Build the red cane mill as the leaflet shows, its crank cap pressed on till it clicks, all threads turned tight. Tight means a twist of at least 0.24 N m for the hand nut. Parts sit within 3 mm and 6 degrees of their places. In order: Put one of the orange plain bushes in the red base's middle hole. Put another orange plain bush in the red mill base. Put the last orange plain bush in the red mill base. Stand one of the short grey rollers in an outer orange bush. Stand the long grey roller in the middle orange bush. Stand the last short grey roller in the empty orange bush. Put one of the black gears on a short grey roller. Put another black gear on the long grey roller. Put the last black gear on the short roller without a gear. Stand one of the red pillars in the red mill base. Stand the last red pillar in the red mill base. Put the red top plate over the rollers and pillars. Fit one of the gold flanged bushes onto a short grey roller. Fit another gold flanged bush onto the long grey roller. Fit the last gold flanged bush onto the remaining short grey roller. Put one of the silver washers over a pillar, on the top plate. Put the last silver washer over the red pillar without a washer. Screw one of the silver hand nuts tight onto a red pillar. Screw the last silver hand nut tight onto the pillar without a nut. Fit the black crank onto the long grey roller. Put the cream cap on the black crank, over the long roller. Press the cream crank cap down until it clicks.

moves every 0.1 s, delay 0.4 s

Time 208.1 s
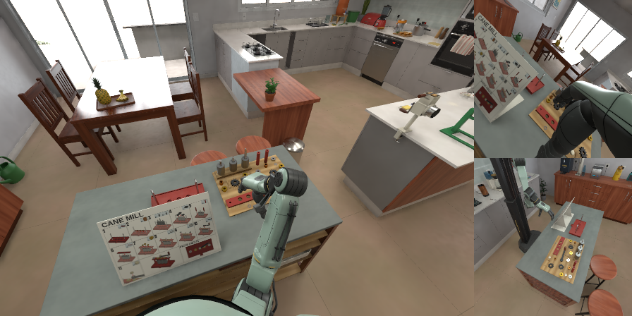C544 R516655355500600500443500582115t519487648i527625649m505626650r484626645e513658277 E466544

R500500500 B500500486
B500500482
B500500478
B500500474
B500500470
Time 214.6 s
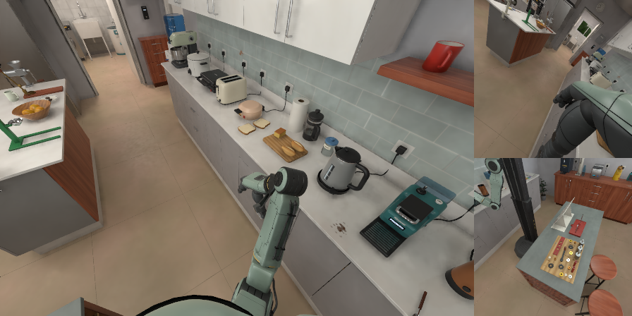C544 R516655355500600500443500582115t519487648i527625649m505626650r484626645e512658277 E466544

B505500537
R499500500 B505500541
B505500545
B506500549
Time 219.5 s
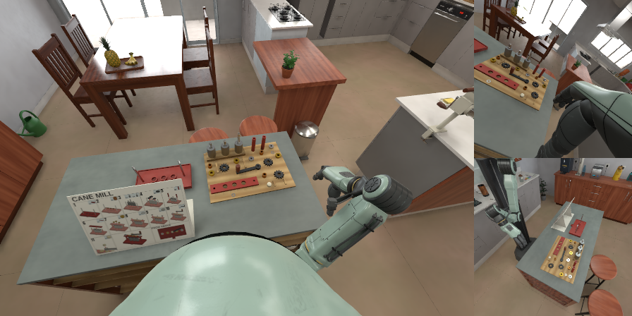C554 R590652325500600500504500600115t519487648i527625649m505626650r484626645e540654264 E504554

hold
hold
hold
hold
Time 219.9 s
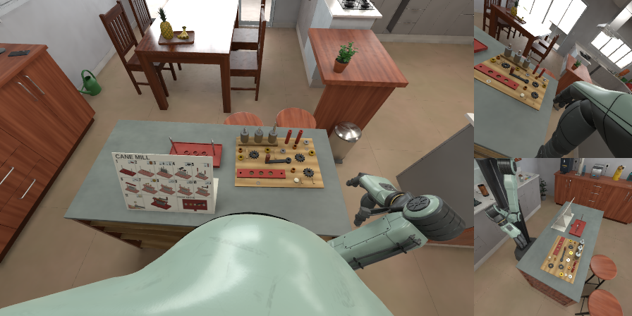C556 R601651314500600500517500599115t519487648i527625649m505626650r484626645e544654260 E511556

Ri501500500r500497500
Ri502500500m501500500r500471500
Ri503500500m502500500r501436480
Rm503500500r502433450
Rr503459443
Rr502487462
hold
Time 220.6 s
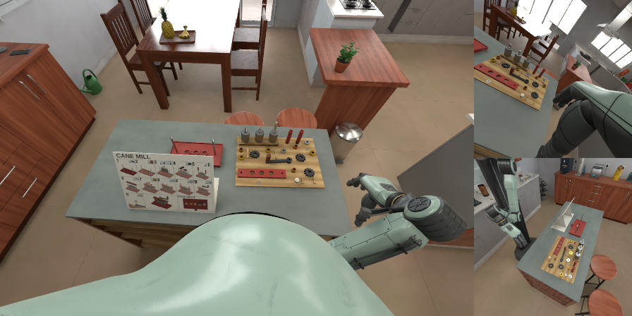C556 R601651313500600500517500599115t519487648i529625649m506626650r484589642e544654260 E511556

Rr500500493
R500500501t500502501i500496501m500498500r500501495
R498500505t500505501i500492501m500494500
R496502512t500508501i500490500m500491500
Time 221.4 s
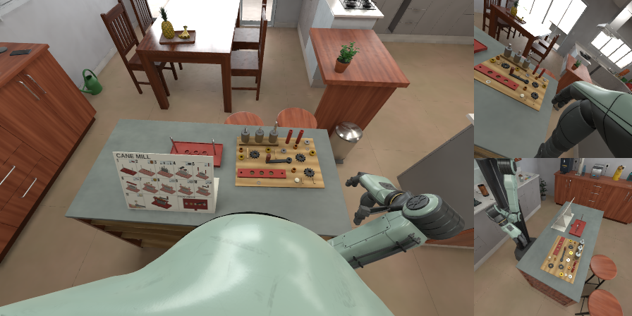C556 R600652316500600500517500599108t519491648i530616650m508620650r487548580e543654261 E511556

R486530543499505500500t500503498i500490500m500489500
R487531543499505500500t500506500i500490500m500489500
R487532543500505500500t500509500i500489500m500489500
R487532542500504500500t500511500i500495500m500490500
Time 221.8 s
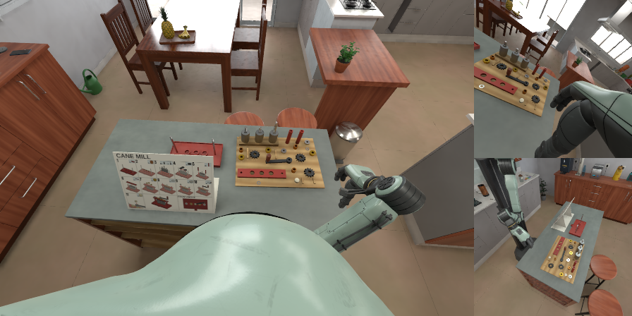C556 R595662332499600497523503597084t520502649i530603650m508606650r487548580e536656265 E511556

R487533542500504500500t500511500i500495500m500495500
R487533542500505499500t500511500i500496500m500495500
R487533541500505499500t500505500i500499500m500499500
R488534541500505500500t500509499i500494499m500493499r500500499
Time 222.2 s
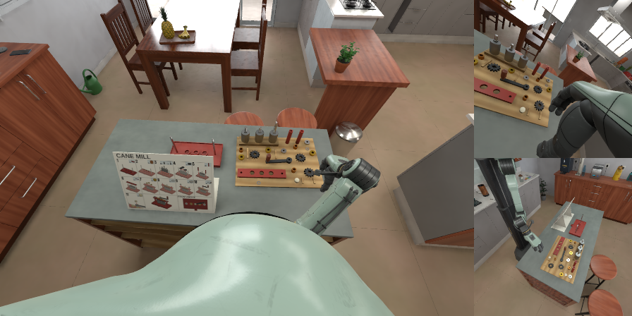C556 R589676351498600495530506595061t520511649i530591650m508592650r487548580e531656270 E511556

R488535541499505500500t500501500i500499500m500499500r499500500
R488534539499504500500t500502500r500500501
R490532534500504500500t500506500i500499500m500499500r501500500
R492529527t500502500i500501500m500501500r501500500
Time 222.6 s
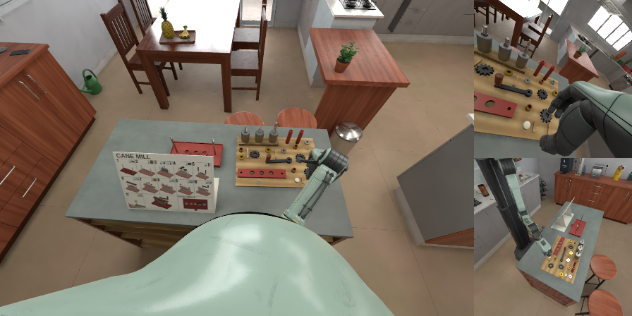C556 R583691369497600493537508593046t520522649i530587650m508587650r487548580e529655276 E511556

R495522515
R498513506m500501500r499500500
R499507501
R500503500
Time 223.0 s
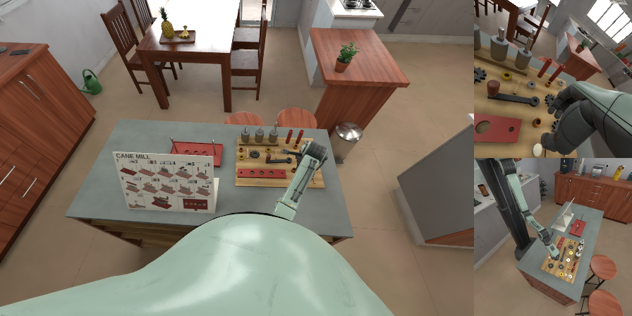C556 R578706384496599491542510590040t520527648i530585650m508586650r487548580e529651285 E511556

R501502500
hold
R500500500
hold
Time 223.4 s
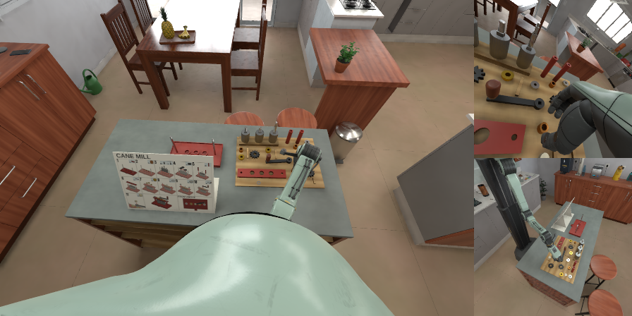C556 R577710385496600492542509590043t520525649i530587650m508587650r486548580e529651286 E511556

hold
R500501500
R500506499
R500510498
R499515498
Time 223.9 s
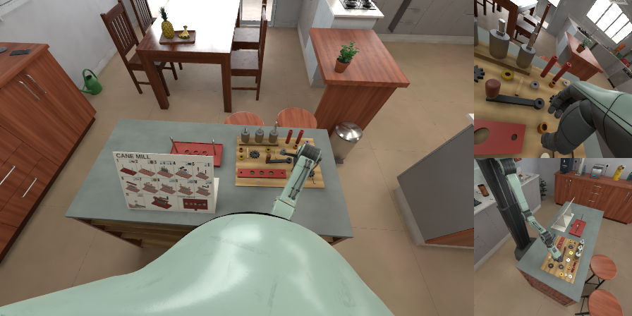C556 R577710385496600492542509590043t520525649i530587650m508587650r486548580e529651286 E511556

R499517499
R500515499
R500510500
R500508500
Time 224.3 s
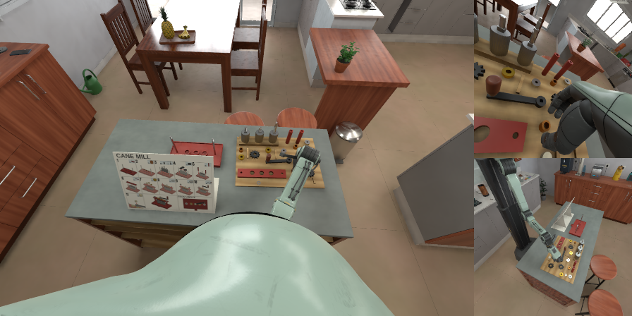C556 R577713385496600492542509590043t520525649i530587650m508587650r486548580e529651285 E511556

R500507500
R500507499i501502500
hold
Ri501503501
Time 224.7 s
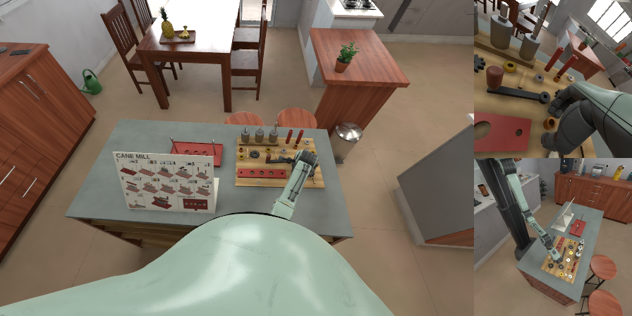C556 R577719385496600492542509590043t520525649i530586650m508587650r486548580e529651285 E511556

Rm500501501
R498505498t500502500i500502501m500500501
R498502498t500505500i500498501m500496501
R498498498i500496500m500495500
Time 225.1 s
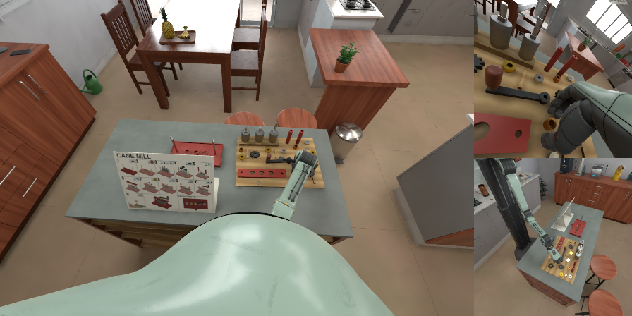C556 R578720386497600493542507591041t520525649i531585649m508586649r486548580e529651286 E511556

R498498499t500504500i500495500m500494500
Rt500504500i500495500m500494500
Ri500496500m500495500
Rt500504500i500495500m500494500
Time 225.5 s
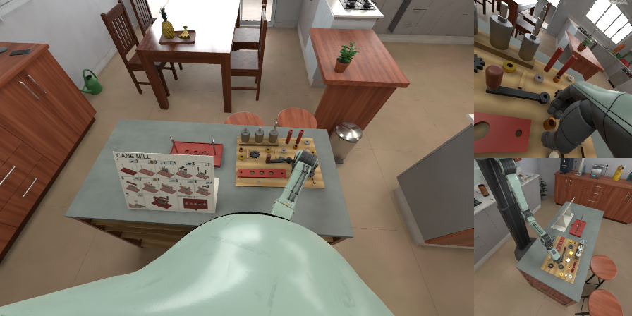C556 R577719385497600493542508590037t520528649i531584650m508584650r486548580e529651285 E511556

Rt500504500i500495500m500494500
Rt500504500i500495500m500494500
Rt500504500i500495500m500494500
Rt499499500i500495500m500499499
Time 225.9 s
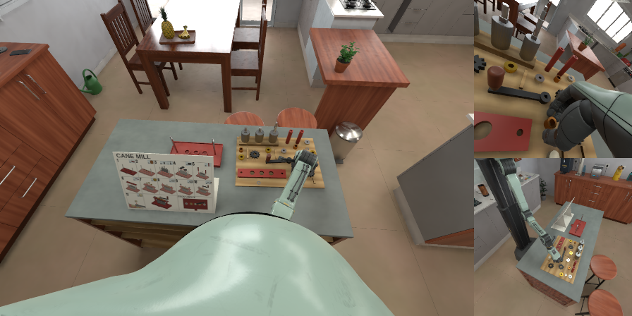C556 R577719385496600492542509590024t520533649i531577650m508576650r486548580e529651285 E511556

Rt500501500i500499500m500498499
Rt501516495i499494497m499492496r500500498
Rt503531489i498488495m499486494r500500496
Rm499486494
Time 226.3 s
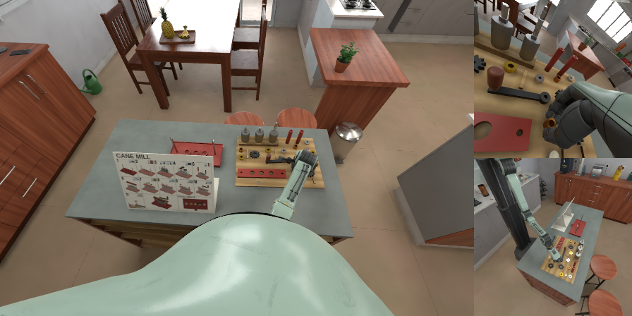C556 R577719385496600492542509590017t520535649i531572650m508571651r486548580e529651285 E511556

Ri497487496r500500496
Rt502526491r500500497
R500499500i497487495r500501497
R500495500r500501497
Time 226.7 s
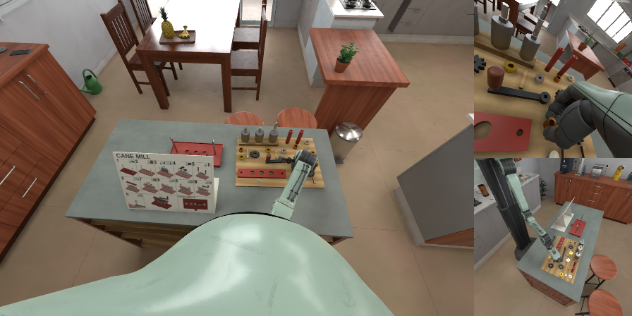C556 R577719385496600492542509590013t520538648i531571650m508570650r486548576e529651285 E511556

R498489500
R491480502500498500500r500501497
R483472503500495500500
R474467506500491500500t502528490i498486495m500485493r500501497
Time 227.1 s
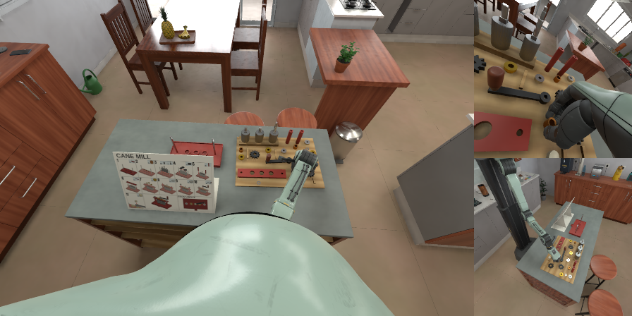C556 R577718385496600492542509590013t520538648i530571650m507570650r486549573e529651285 E511556

R465467508500488500500t503532488i497484494m500484492r500501498
R459469508499486501500t503535485i497482493m499482491
R456471509499486501500t504537484i497481492m498481490r500501499
R455473510500486501500
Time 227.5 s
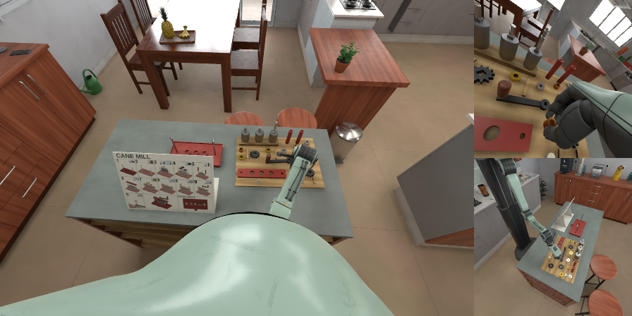C556 R570706386498600492535508593013t520538648i531571650m508570650r486550569e526652284 E511556

R454475509500485501500
R453477509499485500500
R452479510499486501500t503535485i495483493
R452481511500486501500
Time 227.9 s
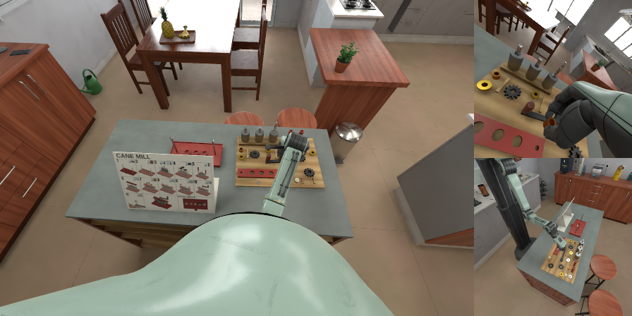C556 R554695389499600492517508598012t520539648i532570650m508570650r486552567e523653285 E511556

R452481511500486501500
R451482510500486501500t503532487i497485494m499482491
R451485510500486501500i497484494
R450487510500486501500t503534486i496483493m499481490
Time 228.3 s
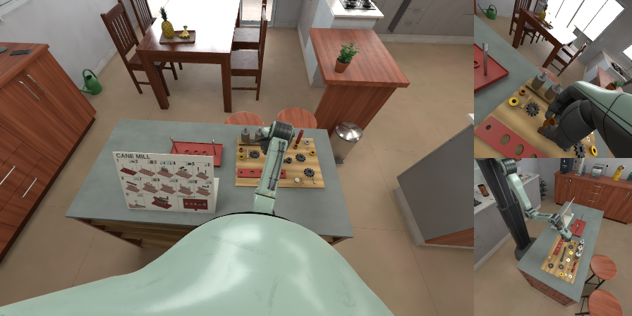C556 R530684393502600491492509599012t520539648i531570649m508570650r486552567e517651289 E511556

R450489510500486500500
R449491510500486500500t503530488i496485494m500483491
R449492511500486501500t502527490i498486495m500485493
R449496510500486501500t502526491i498487495m500486493
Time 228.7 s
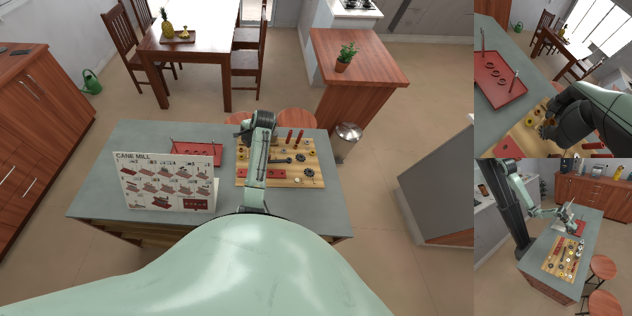C556 R508677397503600492471509595012t520539648i531570649m507570650r486552567e511649295 E511556

R449499510500486501500t502529489i497485494m499484492
R450503510500486501500t502533487i496484494m500482491
R450508510500486501500t503534486i496483493m500481490
R452514510501486501500t503535485
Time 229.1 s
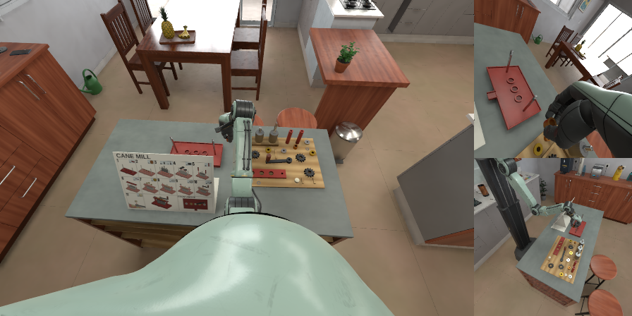C556 R485674402505600492451509587012t520539648i531570650m507570650r486552567e504645302 E511556

R454520510501486501500
R459528508501486500500
R465535507501487500500t503534486m497481490
R474538505501488501500
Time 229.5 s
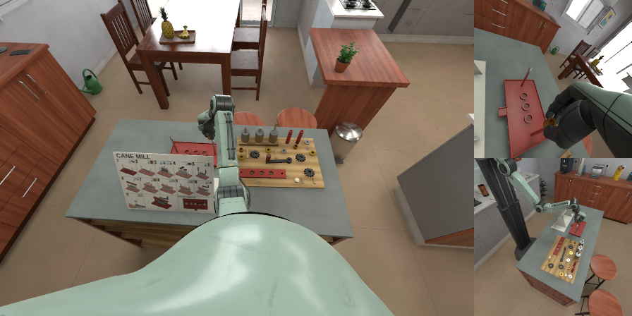C556 R463677406506600493433509574013t520538648i531571650m509571650r486552567e496640309 E511556

R483538504501489501500
R490538502501492501500
R495537501501496501500
R498531501
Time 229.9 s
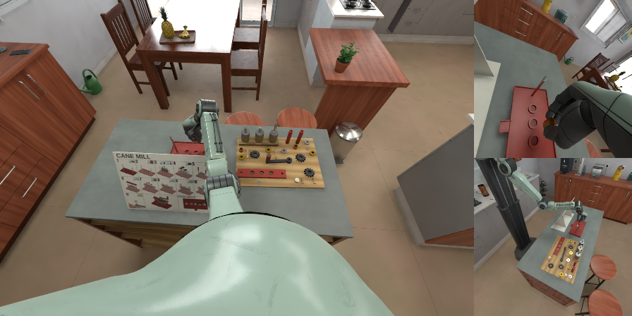C556 R447692409508600495419510558013t520539648i530571650m507570650r486552567e490633315 E511556

R500521501
R501512501500500500500
R502506500
R501502500
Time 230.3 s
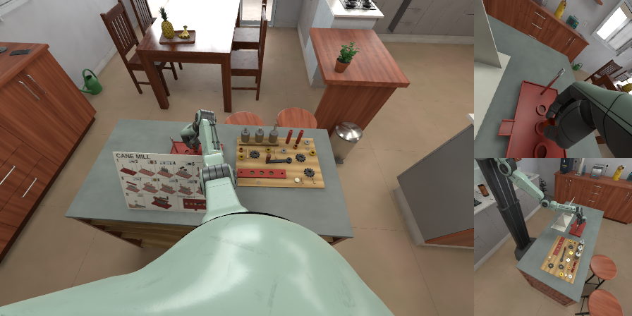C556 R443707409508600495415509551012t520539648i530571650m507570650r486552567e487628319 E511556

Rt501527490i498486494m500484492
Rt500523492i498488495m500486493
hold
hold
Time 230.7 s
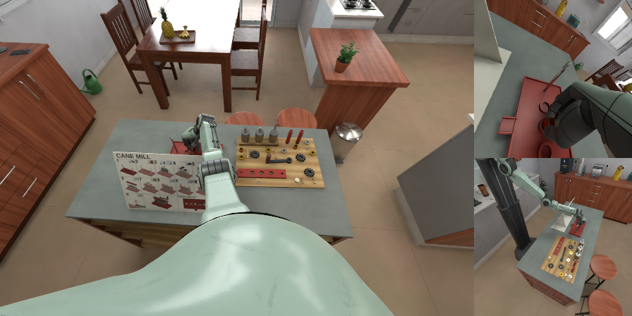C556 R443711409508600495415509551012t520539648i530571650m507570650r486552567e487626321 E511556

R501500500503496502500t501525491
R501501499505492505500
R501501499505491505500
R501501499504492505500
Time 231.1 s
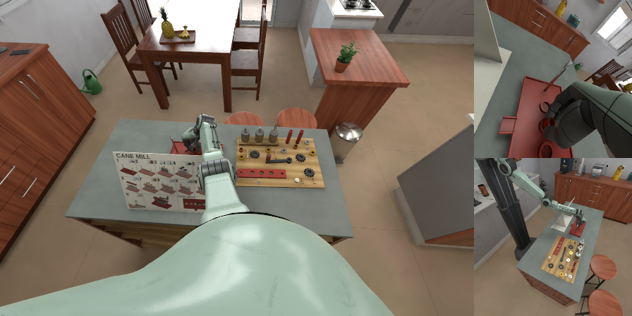C556 R443711409508600495415509551013t520538648i531571649m507570650r486552567e487626321 E511556

R501502499
R501504500501499501500
R500503500
R500502500
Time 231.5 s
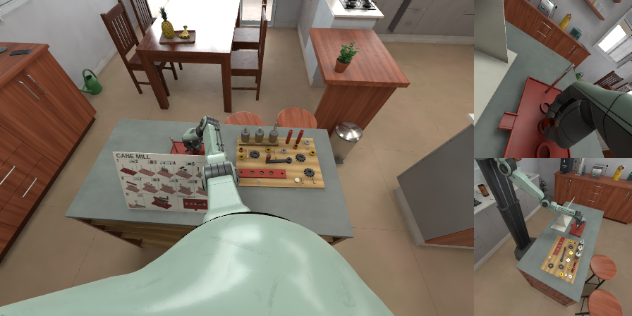C556 R443711410502600503409501542013t520538648i531571649m507570650r486552567e489628320 E511556

R500502500
hold
R499500500
R499501499
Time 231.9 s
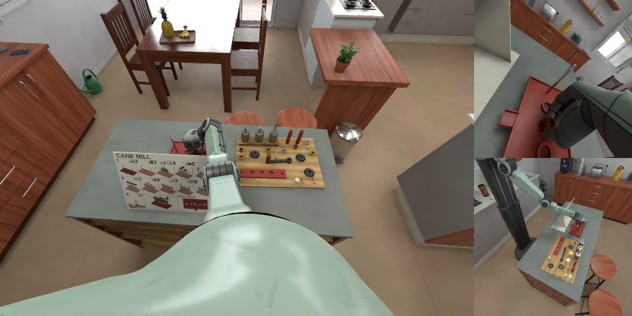C556 R443713410500600504408498540013t520538648i531571649m507570650r486552567e490627321 E511556

hold
R501500499
hold
R501500501
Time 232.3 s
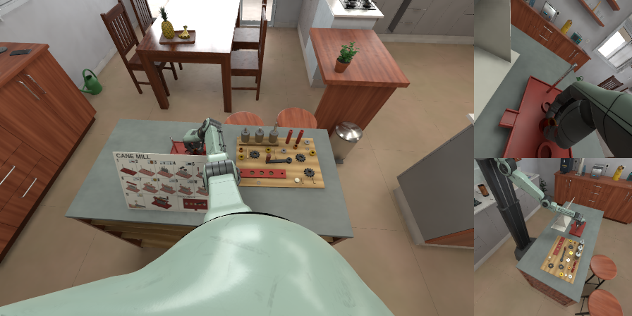C556 R443713409500600504408498540013t520538648i531571649m507570650r486552567e490627321 E511556

hold
R500500501
R499502500
R500503500
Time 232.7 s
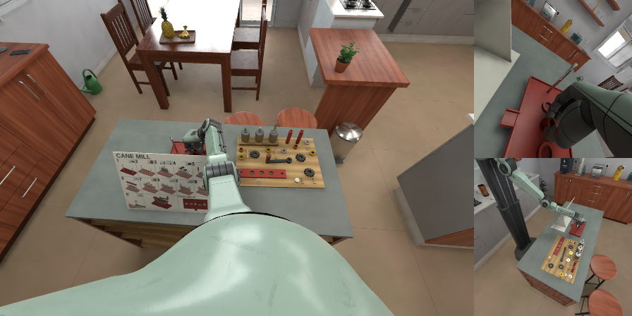C556 R443713409500600504408498540013t520538648i531571649m507570650r486552567e490628320 E511556

hold
Rt500527490i498486495m500484492
Rt500525491i498487496m500485493
hold
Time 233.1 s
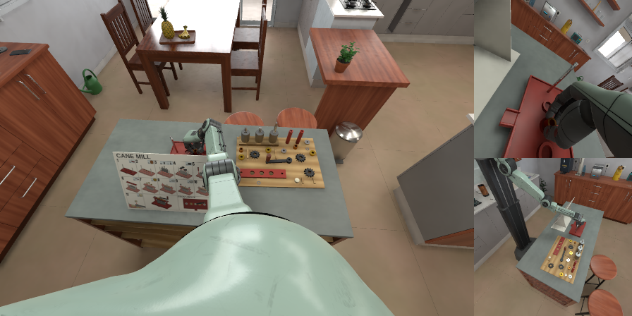C556 R443714410500600504408498540013t520538648i531571649m507570650r486552567e490626322 E511556

R500501499t500519494i497491497m499489495
Rt500507498i499497499m500496498
Rt501500500i500501500m500500499
Rt501500500m500501500
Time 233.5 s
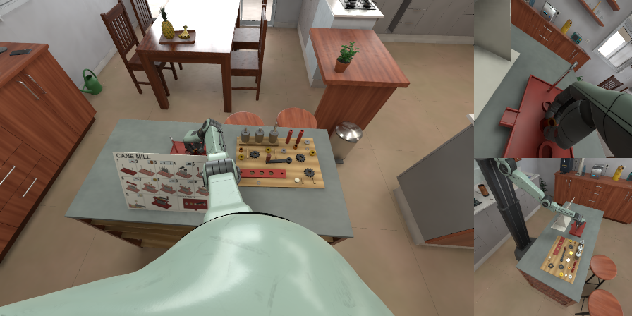C556 R443714410500600504408498540013t520538648i532570649m509570650r486552567e490626322 E511556

Rt500500499i500501500
Rt500500499i500502500m500501500
Rt500498500i500504500m500503500
Rt500495500i500508500m500508500r500499504
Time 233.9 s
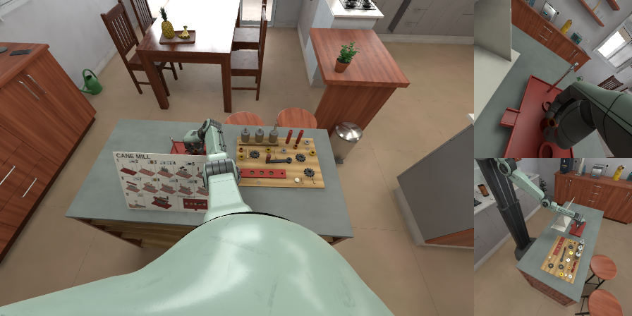C556 R443714410500600504408498540016t520536649i531571650m508572650r486552567e490626322 E511556

Ri500508500m500510499r500497507
Rt500498500i499504500m500509499r500497508
Rt500501500m500504500r500498507
Rm500499501r500500505
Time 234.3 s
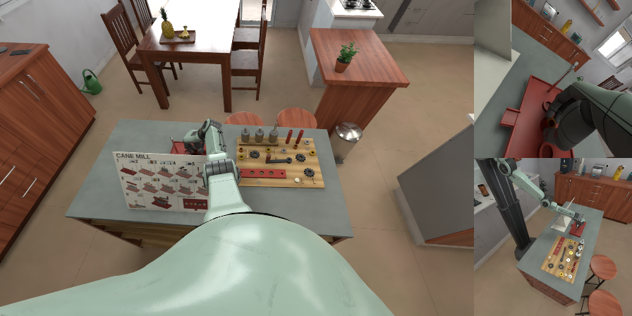C556 R443714409500600504408498540023t520533648i531576649m508575650r486551568e490626322 E511556

Rt500501501m500497501
Rr500500502
hold
R500499500t500498500i500502501m500502500
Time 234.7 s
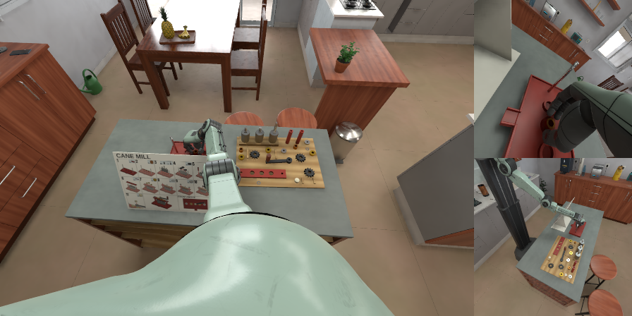C556 R443715409500600504408498540030t520532648i531580649m508582650r486548578e490626321 E511556

R500494500t500497500i500503501m500503500
R500488500i500502500
R500483500500503500500
R501479500499507500500
R502476500499511500500
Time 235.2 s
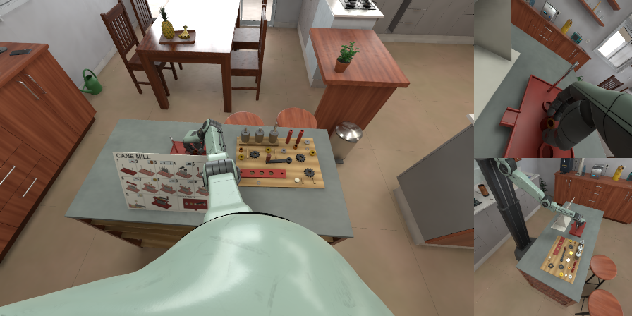C556 R443714409500600504408498540031t520531649i531581650m508581650r486548580e490627321 E511556

R503475500500514500500
R505475500500517500500
R507475501499518500500
R509476501499518500500
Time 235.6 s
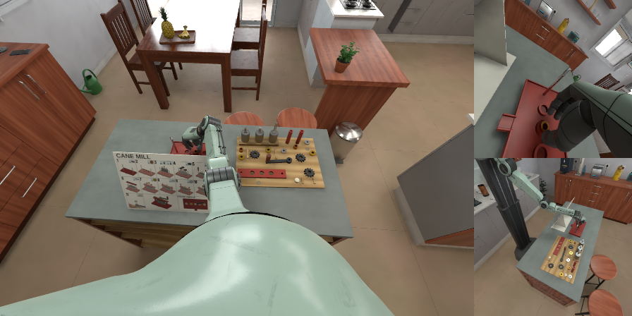C556 R444706410500600504411498546034t520529649i531582650m508583650r486548580e491634314 E511556

R511477501500518500500
R513477501500517500500
R515479501499517500500
R517481502499518500500
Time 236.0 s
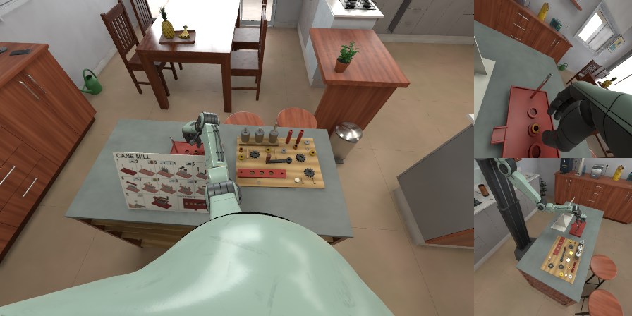C556 R446694410501600503427498568034t520529649i531582650m508583650r486548580e491640307 E511556

R519483503500518499500
R521485503500517499500
R522488502499517500500
R524491503500518500500
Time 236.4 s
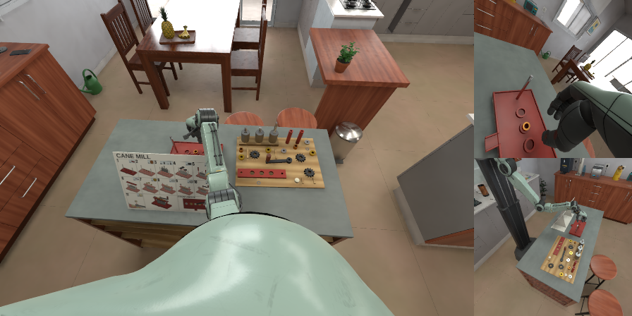C556 R453684411501600502448498585034t520529649i531582650m508583650r486548580e492643303 E511556

R525493503500518500500
R525495503499517500500
R526498503499517499500
R526500503500518499500
